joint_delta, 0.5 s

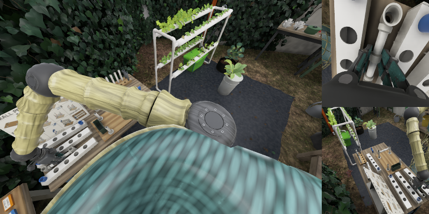R joints 97 -16 40 70 -60 -46 -12, 713 272 41, 1 0 -100, 99 -12 1, 28. Torso joints 796. Base. Camera 94 -56 852, 33 -44 -83, -80 -60 0

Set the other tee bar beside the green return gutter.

R615541496646528536656472 B500500500
